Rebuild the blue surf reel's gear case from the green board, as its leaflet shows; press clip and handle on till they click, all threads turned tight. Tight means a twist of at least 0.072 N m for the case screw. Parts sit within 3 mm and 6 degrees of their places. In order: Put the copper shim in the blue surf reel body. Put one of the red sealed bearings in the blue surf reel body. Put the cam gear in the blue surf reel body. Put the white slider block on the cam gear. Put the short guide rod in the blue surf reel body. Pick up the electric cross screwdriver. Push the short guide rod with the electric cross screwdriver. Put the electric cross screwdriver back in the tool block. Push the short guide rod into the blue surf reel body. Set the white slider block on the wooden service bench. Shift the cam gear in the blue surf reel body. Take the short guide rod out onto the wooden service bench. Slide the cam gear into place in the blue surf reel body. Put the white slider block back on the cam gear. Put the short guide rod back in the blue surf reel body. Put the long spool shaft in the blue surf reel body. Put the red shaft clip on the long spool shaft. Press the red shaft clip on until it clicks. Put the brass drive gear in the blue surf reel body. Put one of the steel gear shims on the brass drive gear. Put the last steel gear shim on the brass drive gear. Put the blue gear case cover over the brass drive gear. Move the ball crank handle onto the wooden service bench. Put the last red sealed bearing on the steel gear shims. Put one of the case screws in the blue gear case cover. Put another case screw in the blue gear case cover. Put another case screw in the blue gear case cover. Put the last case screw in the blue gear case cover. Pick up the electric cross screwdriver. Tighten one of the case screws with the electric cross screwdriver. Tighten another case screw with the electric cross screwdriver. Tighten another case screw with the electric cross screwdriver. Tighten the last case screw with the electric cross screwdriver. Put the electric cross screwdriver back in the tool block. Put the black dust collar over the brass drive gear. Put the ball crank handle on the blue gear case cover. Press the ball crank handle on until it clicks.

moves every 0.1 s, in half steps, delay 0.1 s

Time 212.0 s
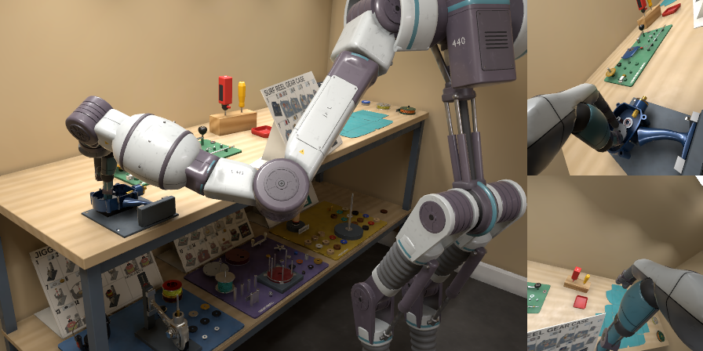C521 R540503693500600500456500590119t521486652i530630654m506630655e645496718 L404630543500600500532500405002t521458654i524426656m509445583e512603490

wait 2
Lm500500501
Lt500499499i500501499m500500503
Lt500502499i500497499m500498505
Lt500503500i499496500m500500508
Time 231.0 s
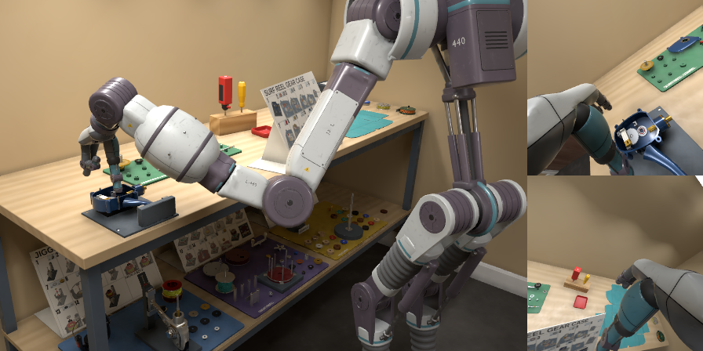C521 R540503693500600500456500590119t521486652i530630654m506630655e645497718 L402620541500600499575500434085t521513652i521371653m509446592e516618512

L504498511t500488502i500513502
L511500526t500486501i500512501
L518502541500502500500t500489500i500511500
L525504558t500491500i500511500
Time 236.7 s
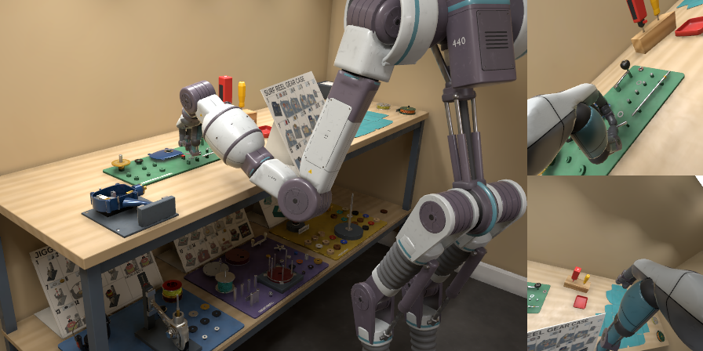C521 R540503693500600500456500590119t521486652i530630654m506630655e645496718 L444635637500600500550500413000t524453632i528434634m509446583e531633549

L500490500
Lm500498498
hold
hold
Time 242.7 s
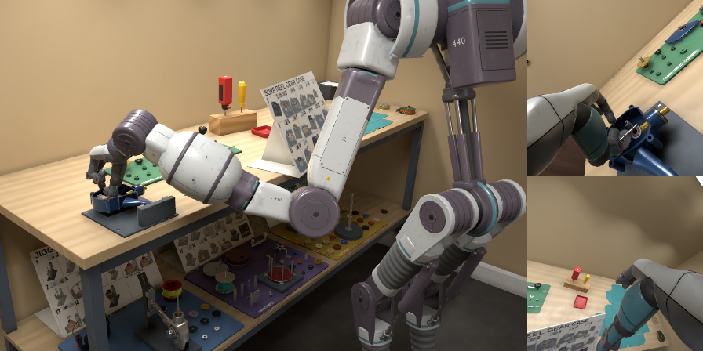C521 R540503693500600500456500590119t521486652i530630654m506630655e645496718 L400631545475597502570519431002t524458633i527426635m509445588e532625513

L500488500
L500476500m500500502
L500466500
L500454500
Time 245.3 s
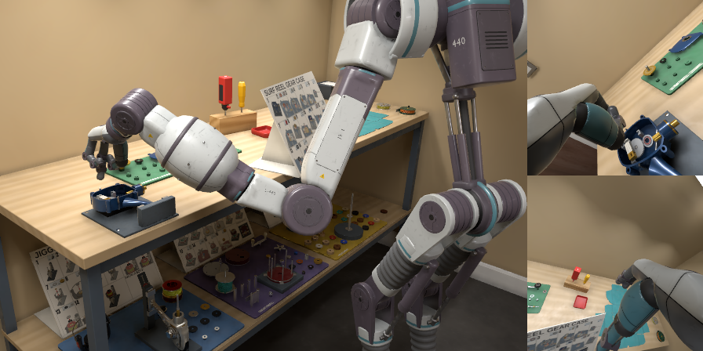C521 R540503693500600500456500590119t521486652i530630654m506630655e645496718 L400619545475597502570519431000t542436607i526439654m508445601e527623511

Lt491503495i500502499m501500494
L500500502t497502497i500501500
L499498504500500498500t498501498m500499497
L498496509499498496500t499501498i500502500
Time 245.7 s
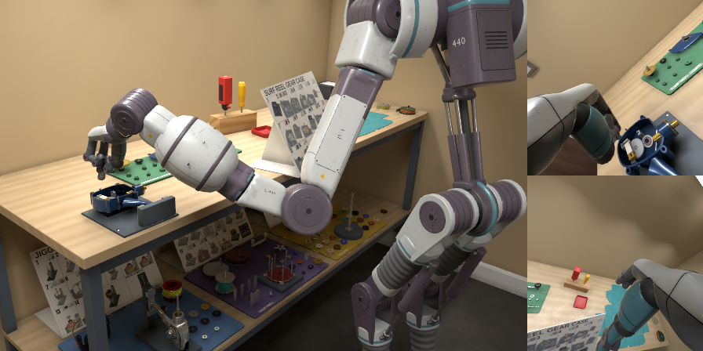C521 R540503693500600500456500590119t521486652i530630654m506630655e645496718 L400619546476597502570519431000t531445601i525438654m509446594e527623511

L498496509499498496500
L500498508499500496500
L499498506499500494500
L499498506501498494500
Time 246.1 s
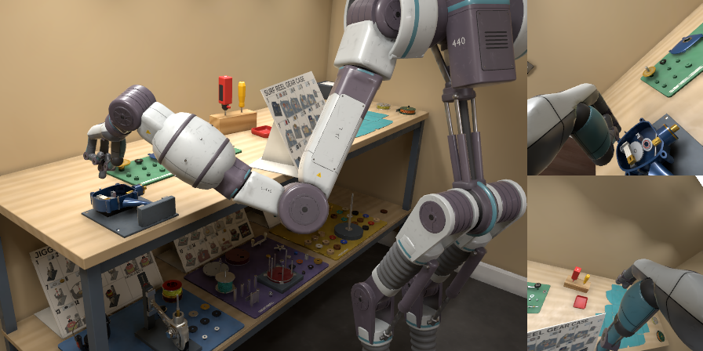C521 R540503693500600500456500590119t521486652i530630654m506630655e645496718 L400619547479598501571516432000t530446600i526441654m509445593e525622512

L499500506501498494500
L499504506499498494500
L499502504498498492500
L498502502500498492500
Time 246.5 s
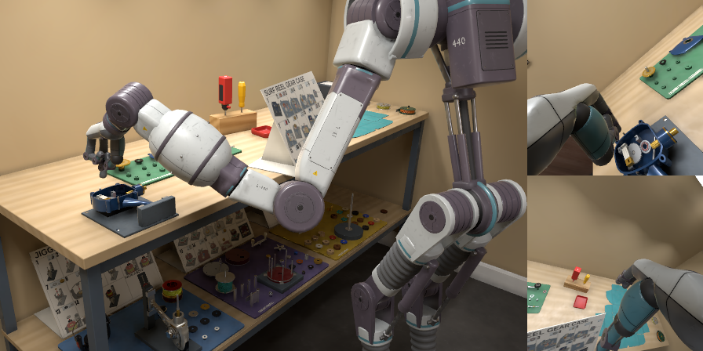C521 R540503693500600500456500590119t521486652i530630654m506630655e645496718 L400619549483599501573513433000t530446600i526441654m509445593e523621512

L500502500500498492500
L500504500501498494500
L500502500499498494500
L500504500498498492500
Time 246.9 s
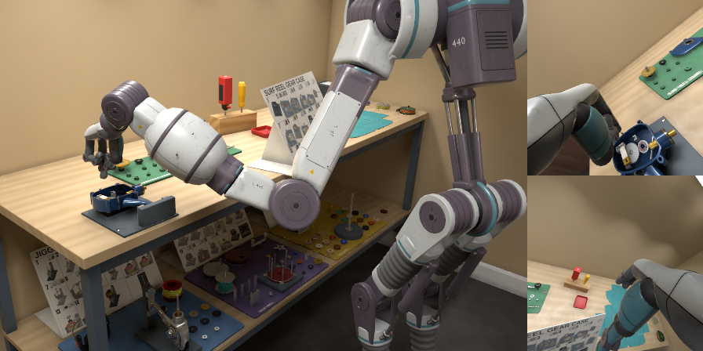C521 R540503693500600500456500590119t521486652i530630654m506630655e645496718 L400620549489599500575508434000t530446600i526441654m509445593e520620512

L500504498500500492500
L499506496501500494500
L501506496499498494500
L501504496499498494500
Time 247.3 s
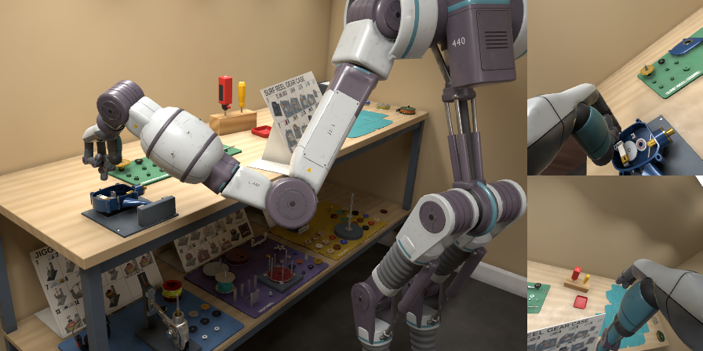C521 R540503693500600500456500590119t521486652i530630654m506630655e645496718 L401621548495600500576504435000t530446600i526441654m509445593e518619511

L501504494501498494500
L500506492501498494500
L500506492
L500504492499500496500
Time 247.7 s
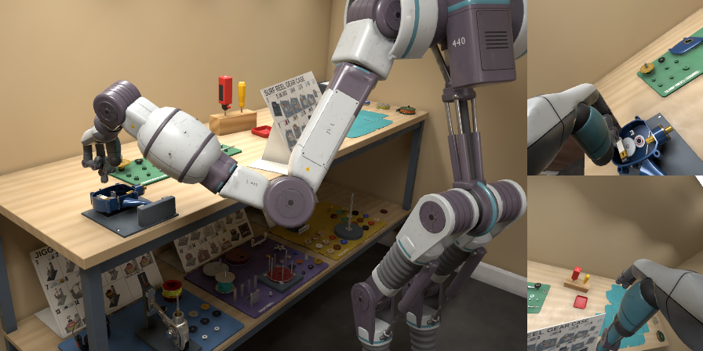C521 R540503693500600500456500590119t521486652i530630654m506630655e645496718 L401622547498600500576501436000t530446600i526441654m509445593e517618511

L501504494
hold
hold
hold
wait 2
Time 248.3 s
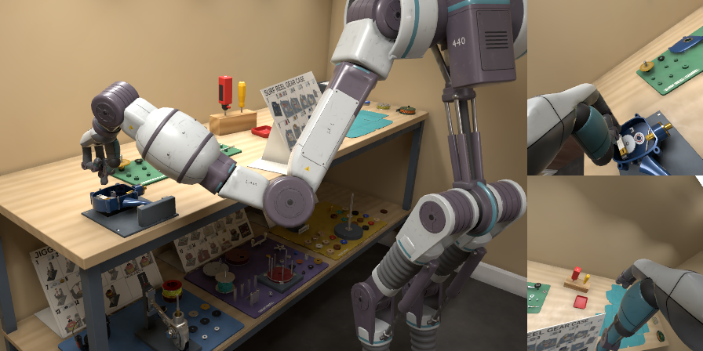C521 R540503693500600500456500590119t521486652i530630654m506630655e645496718 L401622546500600500576500436000t530446600i526441654m509445593e517618510

hold
L502514498
L502526498
L502526500
L500518500
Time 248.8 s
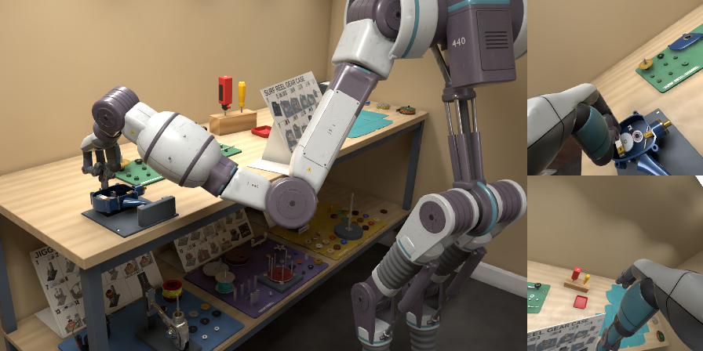C521 R540503693500600500456500590119t521486652i530630654m506630655e645496718 L401626545500600500576500436000t530446600i526441654m509445593e518618510

L500516500
L500514500
L500508500
L502504502
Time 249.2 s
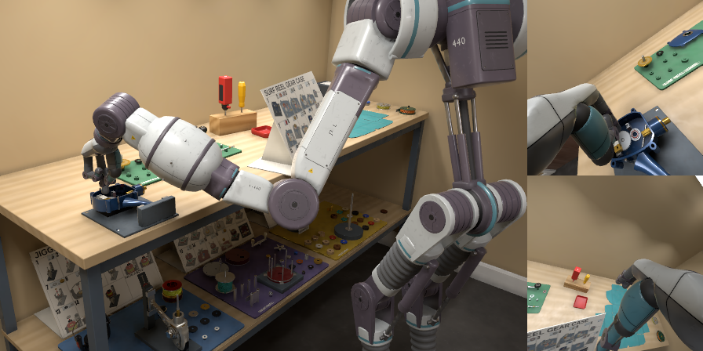C521 R540503693500600500456500590119t521486652i530630654m506630655e645496718 L401629545500600500576500436000t530446600i526441654m509445593e520619511

L503502504
L503500504
L500492502
L500484500
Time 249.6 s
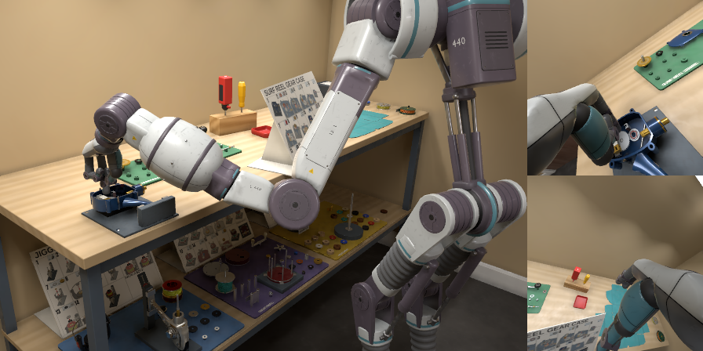C521 R540503693500600500456500590119t521486652i530630654m506630655e645496718 L402629546500600500576500436000t530446600i526441654m509445593e520620511

L500470500e488494502
L500460500e484492503
L500460500
L500470500
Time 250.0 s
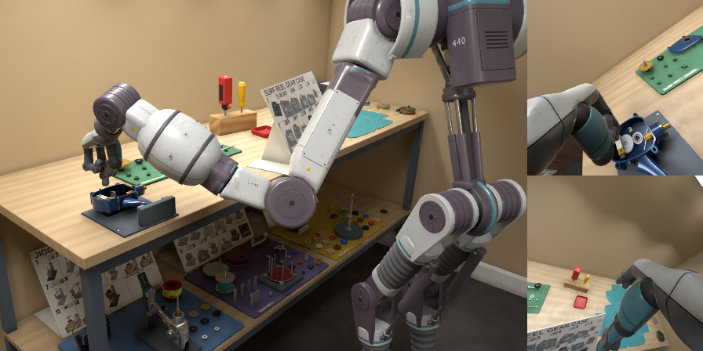C521 R540503693500600500456500590119t521486652i530630654m506630655e645496718 L402622546500600500576500435000t530446600i526441654m509445593e518618511

L500484500
hold
hold
L500498500500496500500
L500496500502492500500
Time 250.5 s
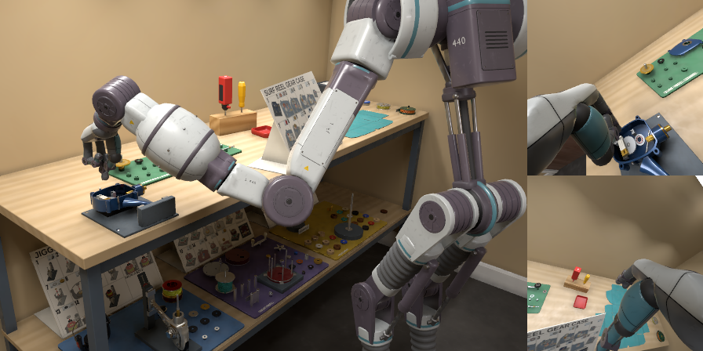C521 R540503693500600500456500590119t521486652i530630654m506630655e645496718 L402619546500600500576500436000t530446600i526441654m509445593e516617510

L504496499502490500500
L506498497500486502500
L507500497500484502500
L509500496500484502500
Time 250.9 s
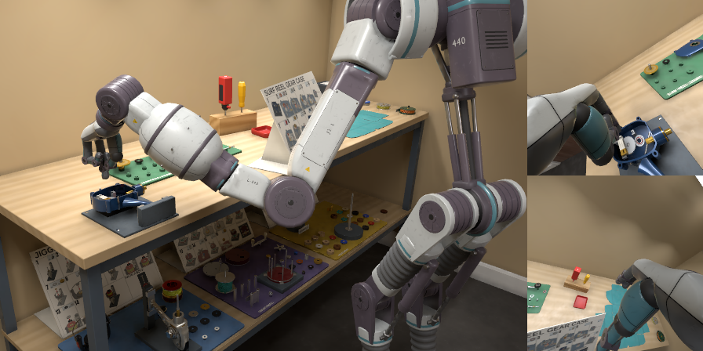C521 R540503693500600500456500590119t521486652i530630654m506630655e645496718 L402619546499600501581501442000t530446600i526441654m509445593e518619512

L510498498500482502500
L512500498500482500500
L512502498500482500500
L513502495500480502500
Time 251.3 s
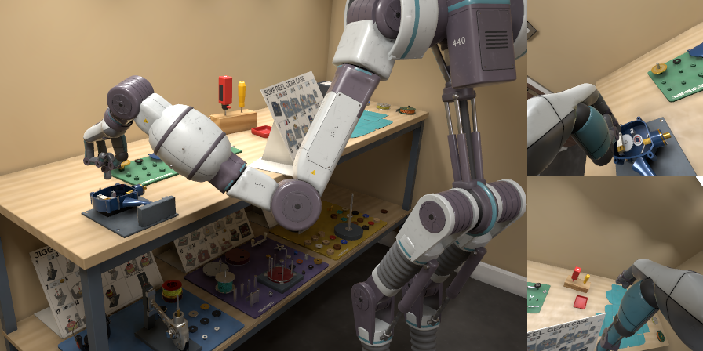C521 R540503693500600500456500590119t521486652i530630654m506630655e645496718 L404618545498600501588502453000t530446600i526441654m509445593e522621514

L513502495500480502500
L513502495500480502500
L514502497500480502500
L516504497500478502500
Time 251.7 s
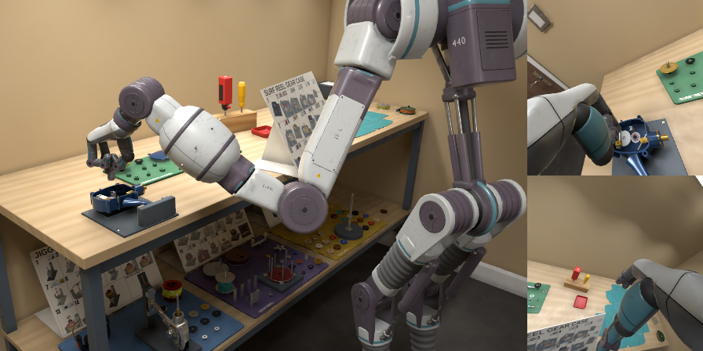C521 R540503693500600500456500590119t521486652i530630654m506630655e645496718 L407619544497600502594503467000t530446600i526441654m509445593e526624517

L513502495498478502500
L513504495498480502500
L514502497500480502500
L514504497500480502500
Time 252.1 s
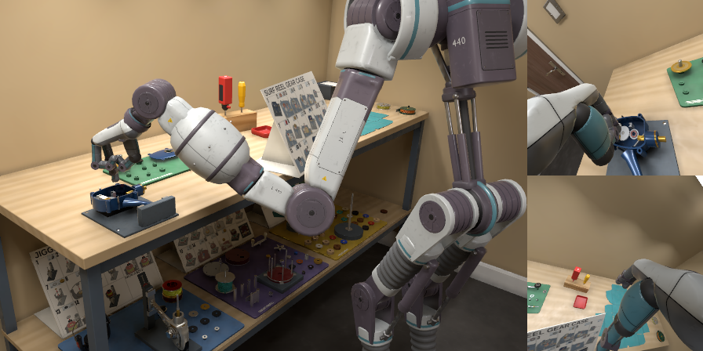C521 R540503693500600500456500590119t521486652i530630654m506630655e645496718 L410619543495600501599505484000t530446600i526441654m509445593e532628522

L513504495498482502500
L513506495498482502500
L512504498500480502500
L510504498500480500500
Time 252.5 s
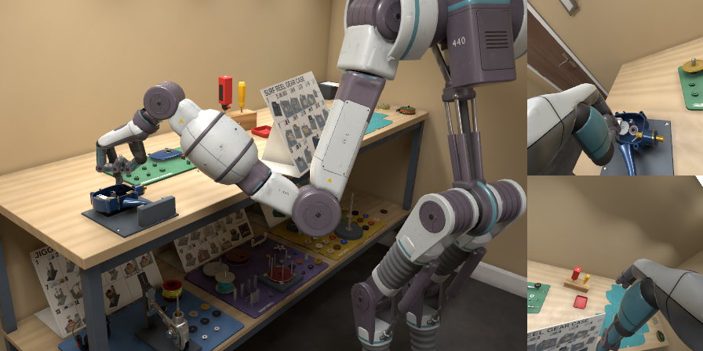C521 R540503693500600500456500590119t521486652i530630654m506630655e645496718 L413620542493600500600507497000t530446600i526441654m509445593e536630525

L510506498498482500500
L508506498498484502500
L506504499498486502500
L506504499500488500500
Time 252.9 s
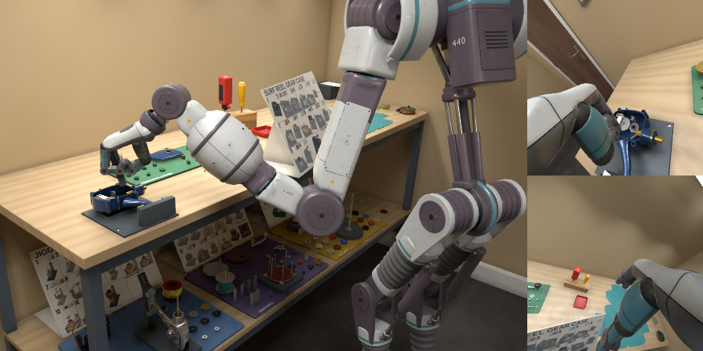C521 R540503693500600500456500590119t521486652i530630654m506630655e645496718 L415621542492600500599508511000t530446600i526441654m509445593e538632529

L504504499500492500500
hold
L498502500498498500500
hold
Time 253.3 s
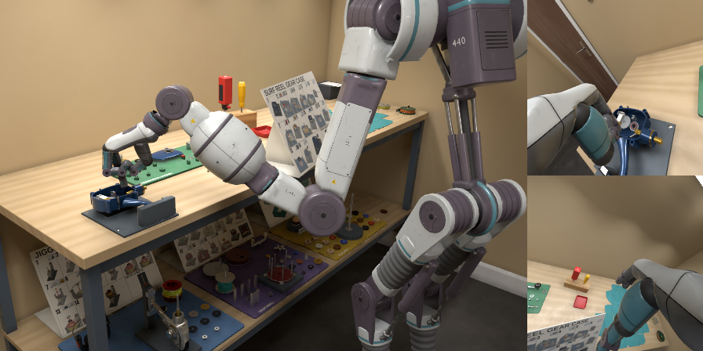C521 R540503693500600500456500590119t521486652i530630654m506630655e645496718 L416622542492600499598508517000t530446600i526441654m509445593e539633531

L500500500
hold
hold
L499518506
L498534513
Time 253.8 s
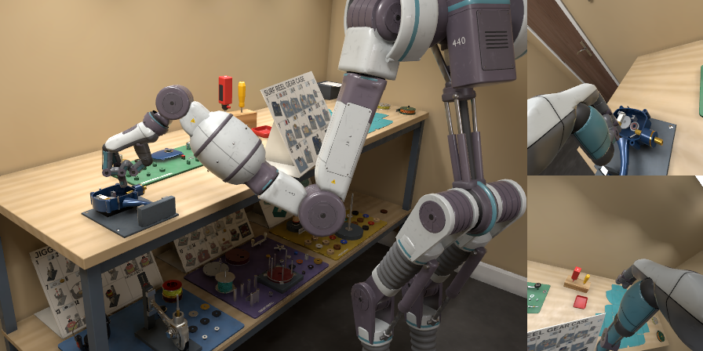C521 R540503693500600500456500590119t521486652i530630654m506630655e645496718 L415622542492600498598509517000t530446600i526441654m509445593e540633532

L498536513
L499530506
L500524502
L502518500
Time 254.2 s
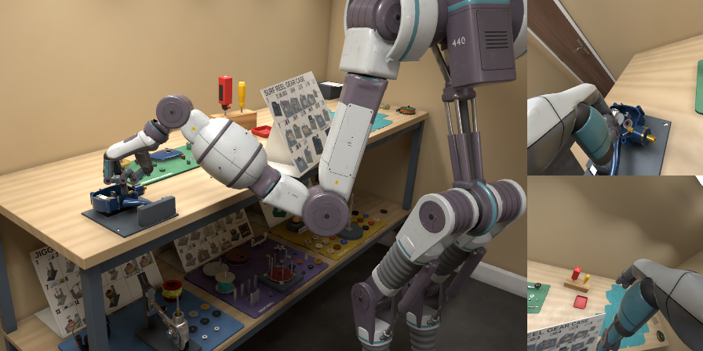C521 R540503693500600500456500590119t521486652i530630654m506630655e645496718 L415629544492600498598508517000t530446600i526441654m509445593e543634533

L500512498
hold
hold
hold
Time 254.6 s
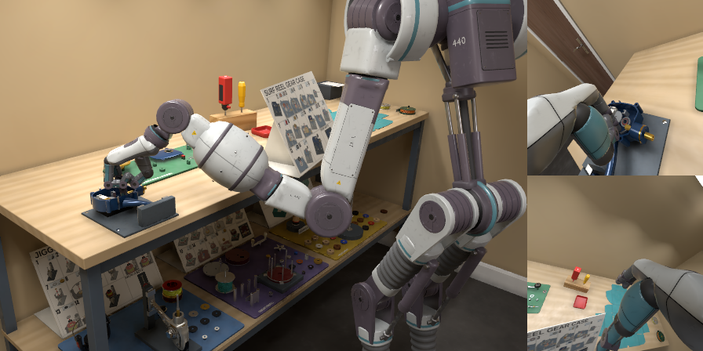C521 R540503693500600500456500590119t521486652i530630654m506630655e645496718 L415631544492600499598509517000t530446600i526440654m509445593e544634533

L502502500
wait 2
L504506499
L504508497
hold
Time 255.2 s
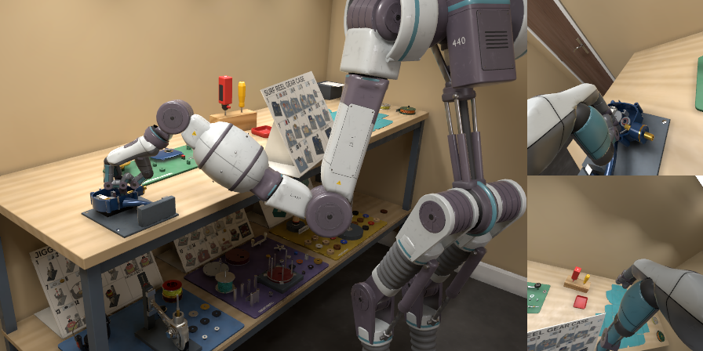C521 R540503693500600500456500590119t521486652i530630654m506630655e645496718 L415632544491600499598509517000t530446600i526440654m509445593e544634533

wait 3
L504502499
Li500502499
L502504500
hold
L502502500
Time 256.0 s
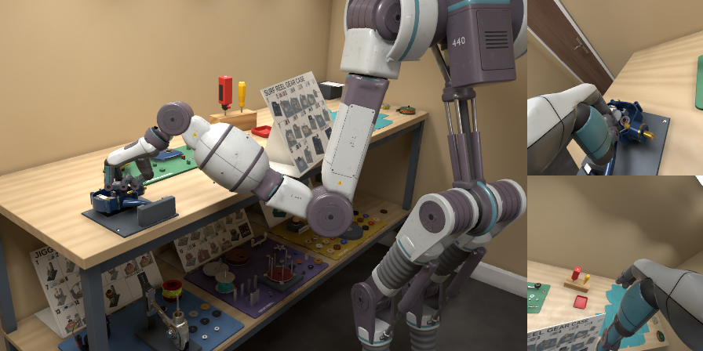C521 R540503693500600500456500590119t521486652i530630654m506630655e645496718 L415632544491600498598509517000t530446600i526439654m509445593e545634533

hold
hold
L500496500i500501500
L498490498500500502500
L498478500
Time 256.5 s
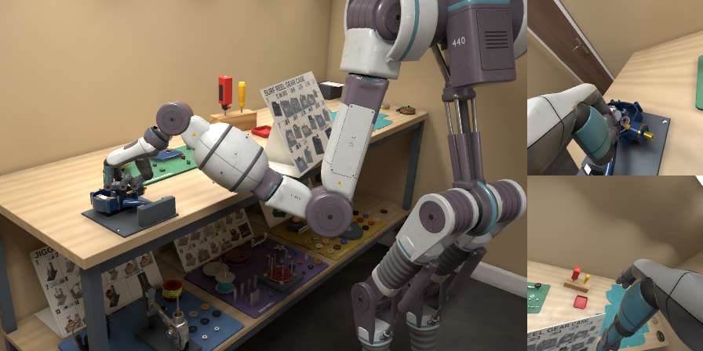C521 R540503693500600500456500590119t521486652i530630654m506630655e645496718 L415632544491600498598509517000t530446600i526440654m509445593e544634533

L498466502502502500500i500502499
L498462509507514503500i500501500
L496466511511526506500
L498478509513532506500i500499500
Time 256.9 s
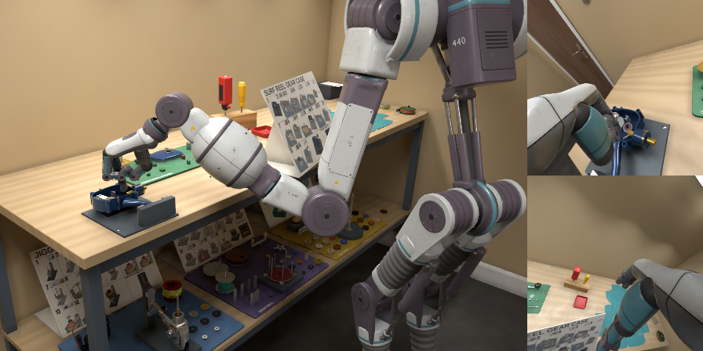C521 R540503693500600500456500590119t521486652i530630654m506630655e645496718 L414625545489599502599510511000t530446600i526441653m509445593e542633532

L497490507513532506500
L497496505516532507500
L497496505516532507500i500501500
L497496505514532508500i500502500
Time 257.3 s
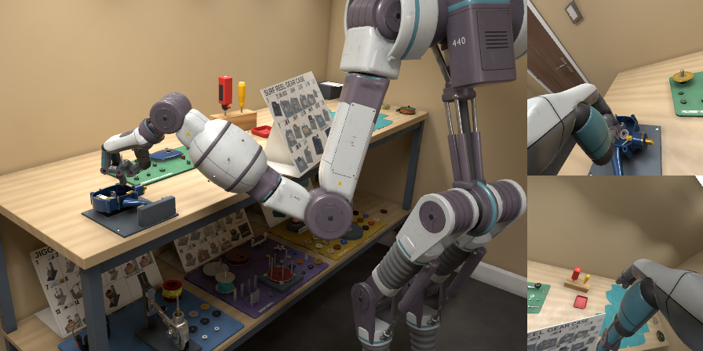C521 R540503693500600500456500590119t521486652i530630654m506630655e645496718 L414623547487598515598515489000t530446600i526440653m509445593e542632525

L495498505514532508500i500501500
L495502505516532507500i500499500
L494504503515532505500i500499500e494492479
L494506501515532505500
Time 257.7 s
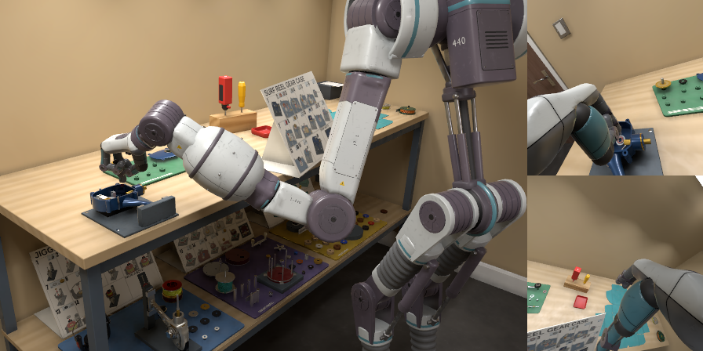C521 R540503693500600500456500590119t521486652i530630654m506630655e645496718 L413623549487595527592522468000t530446600i526440654m509445593e542630518

L494508501516532507500i500499500
L494508499514530508500
L494506501513530506500
L494502501511522504500
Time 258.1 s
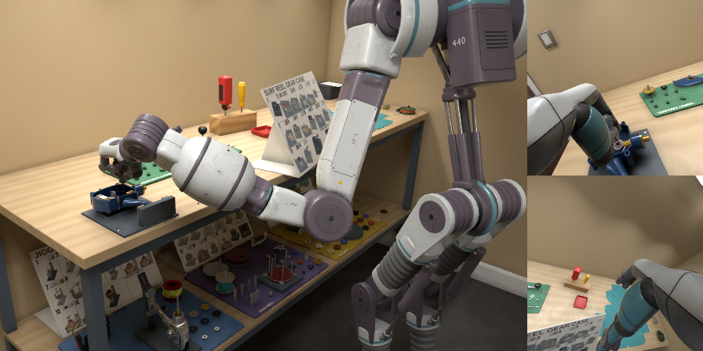C521 R540503693500600500456500590119t521486652i530630654m506630655e645496718 L412624550490592539581530450000t530446600i526441653m509445593e540628514

L496502501507512503500
L498502500502506502500
hold
hold
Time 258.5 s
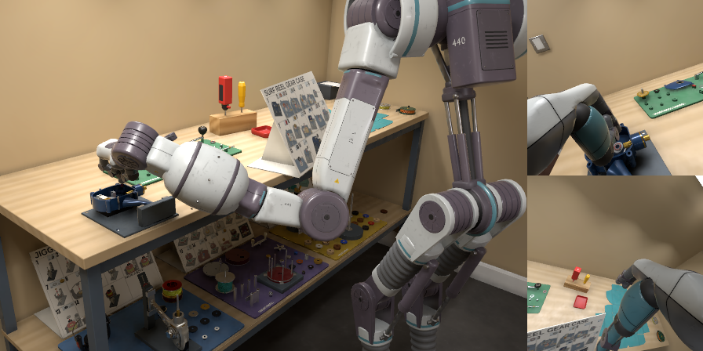C521 R540503693500600500456500590119t521486652i530630654m506630655e645496718 L411624550492590544575534444000t530446600i526441653m509445593e537626512

hold
L505516505502502498500
L508532511502504498500
L506534511
L503528506
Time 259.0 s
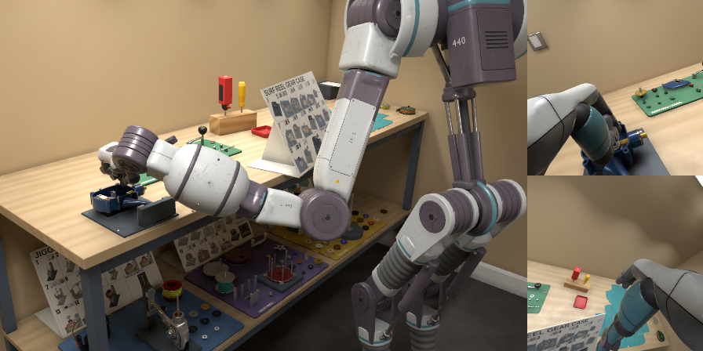C521 R540503693500600500456500590119t521486652i530630654m506630655e645496718 L412627551493589544575534443000t530446600i526441653m509445593e538627512

L502522502e508508511
L502516500
L500510500
hold
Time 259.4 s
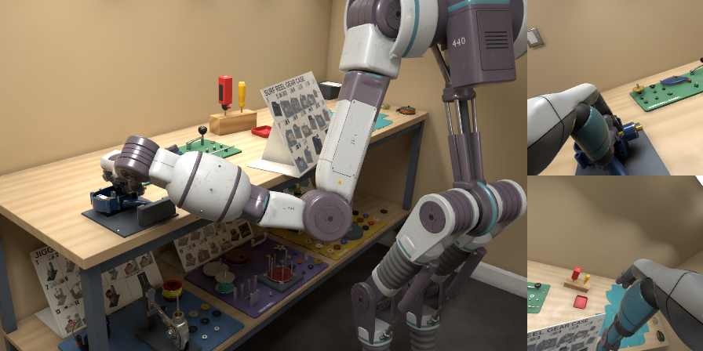C521 R540503693500600500456500590119t521486652i530630654m506630655e645497718 L413632552493589544575534443000t530446600i526441653m509445593e539628514

hold
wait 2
L500502502498500500500
L500506502
hold
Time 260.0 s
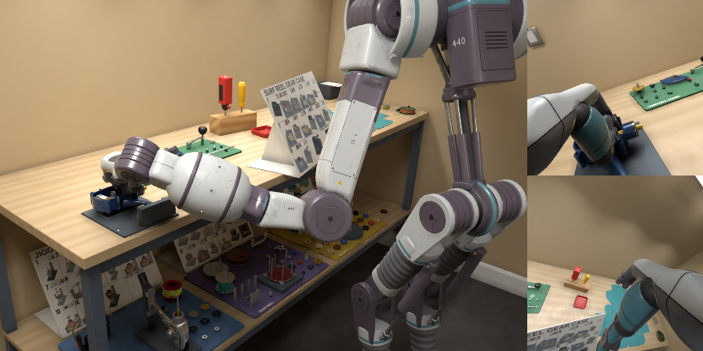C521 R540503693500600500456500590119t521486652i530630654m506630655e645496718 L412633552493590544575534443000t530446600i526441653m509445593e539628514

hold
Lt500498499
hold
L500502500
hold
Lt500498499
hold
hold
Lt500497499
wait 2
L496500501493500495500
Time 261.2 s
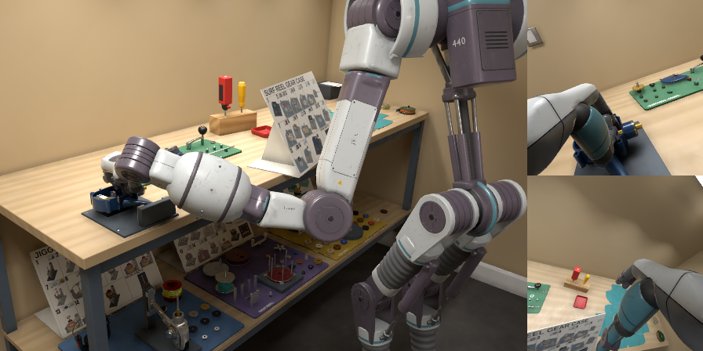C521 R540503693500600500456500590119t521486652i530630654m506630655e645496718 L413633552493590543575533443000t530446600i526440654m509445593e539628514

L496498503486500490500
L494498503484502489500t500498499
L496500503484502489500t500499500
L498502502
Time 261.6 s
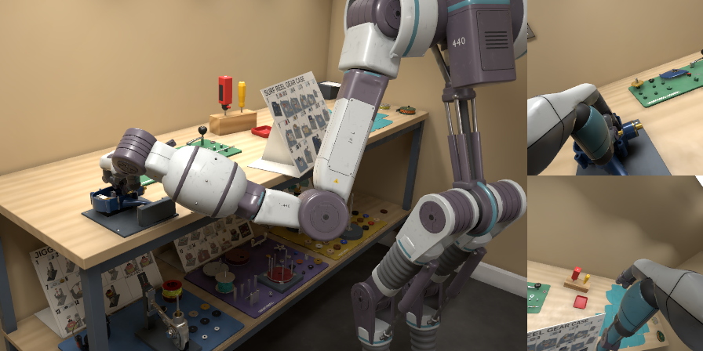C521 R540503693500600500456500590119t521486652i530630654m506630655e645496718 L412633552499593536576524440000t529445600i526440654m509445593e536626511

L500504502497500496500
Lt500499500
hold
hold
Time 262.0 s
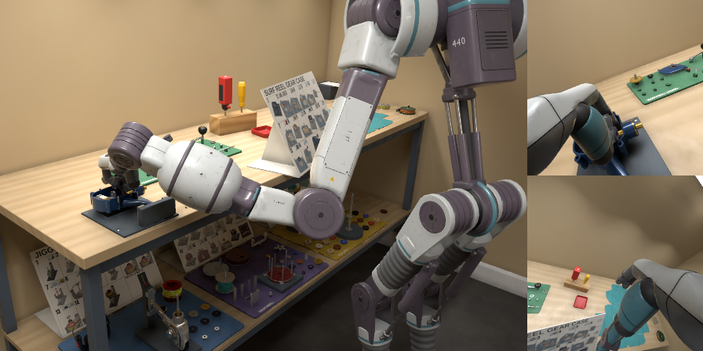C521 R540503693500600500456500590119t521486652i530630654m506630655e645496718 L412634552502595532577519439000t529446600i526440654m509445593e534624509

hold
L500502500
hold
L502504500
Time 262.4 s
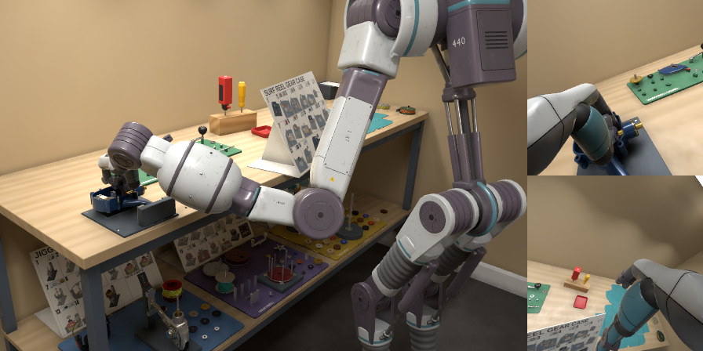C521 R540503693500600500456500590119t521486652i530630654m506630655e645496718 L412634552502595532577519439000t529446600i526440654m509445593e534624509

hold
Li499498501
L500502500
hold
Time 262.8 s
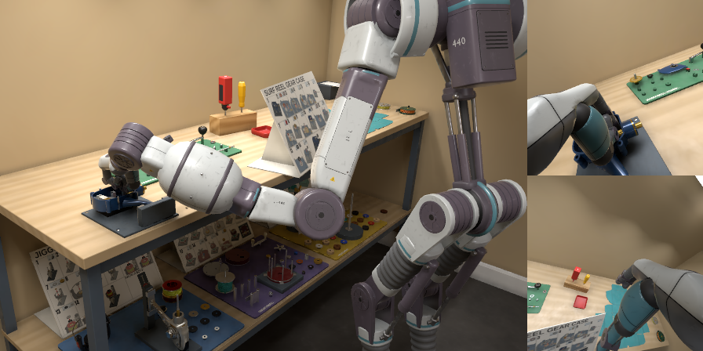C521 R540503693500600500456500590119t521486652i530630654m506630655e645496718 L412634552502595532577519439000t529446600i526440654m509445593e534624509

Li499500500
Li500501500
hold
hold
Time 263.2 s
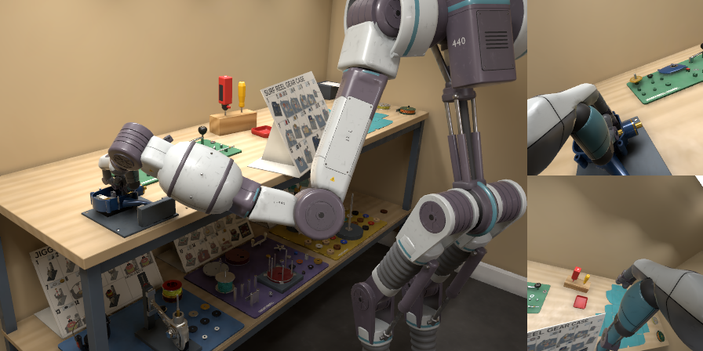C521 R540503693500600500456500590119t521486652i530630654m506630655e645496718 L412634552502595532577519439000t529445600i526439654m509445593e534624509

L498502500
L496502499i500502499
L494502499
L494502499i500503499
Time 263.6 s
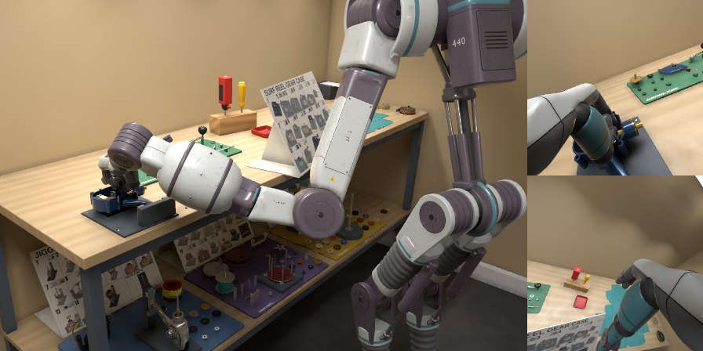C521 R540503693500600500456500590119t521486652i530630654m506630655e645496718 L412634552502595532577519439000t529445600i526440654m509445593e534624509

L496502499
L496502501
L496502501i500501500
Li500499500
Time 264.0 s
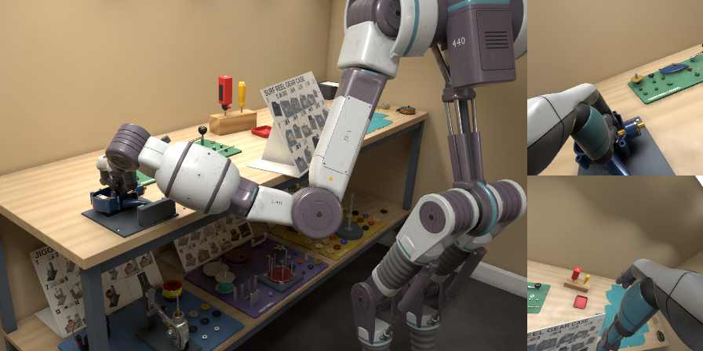C521 R540503693500600500456500590119t521486652i530630654m506630655e645496718 L411634552502595532577519439000t529445600i526442653m509445593e533624509

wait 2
Li500499500
hold
L500498500i499498501
L500492500
L498482500498502500500
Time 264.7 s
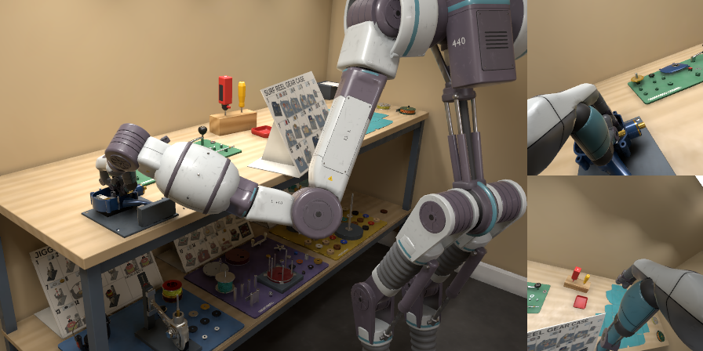C521 R540503693500600500456500590119t521486652i530630654m506630655e645496718 L410635552502595532577519439000t529446600i526440654m509445593e533624509

L496474501i500501500
L494472499
L491472494
L493478493
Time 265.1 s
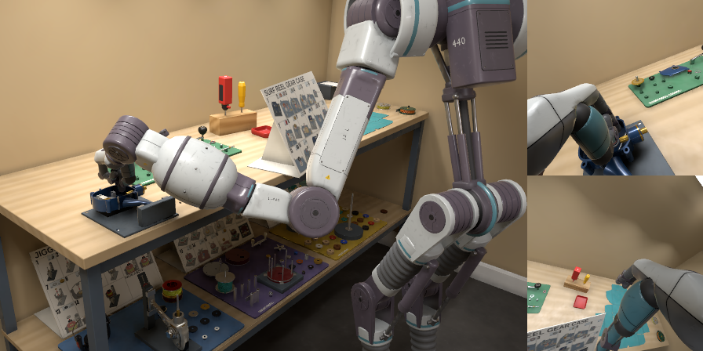C521 R540503693500600500456500590119t521486652i530630654m506630655e645496718 L410630552502595531576518438000t529445600i526440654m509445593e530622508

L497490496502500500500
L500498498
hold
hold
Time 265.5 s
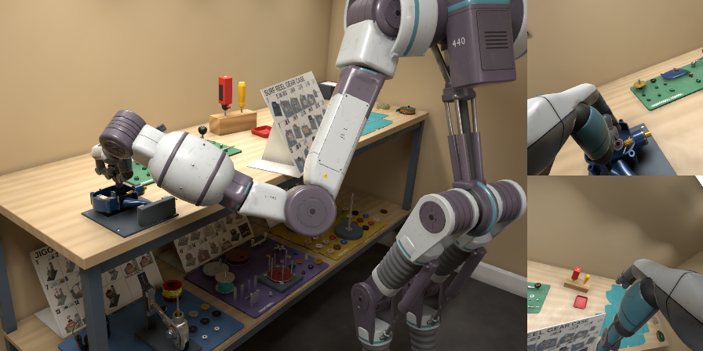C521 R540503693500600500456500590119t521486652i530630654m506630655e645496718 L409627551502595532576519438000t529445600i526440654m509445593e529622507

hold
L505506505485500499500
L510514510473498497500
L514518511473498497500
L514518508481500498500
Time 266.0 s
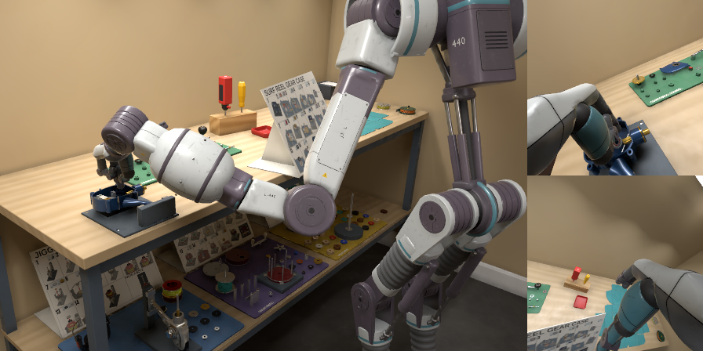C521 R540503693500600500456500590119t521486652i530630654m506630655e645496718 L410629552503597522577512437000t529445600i526440654m509445593e529620505

L511516502
L508514498
L504510499
hold
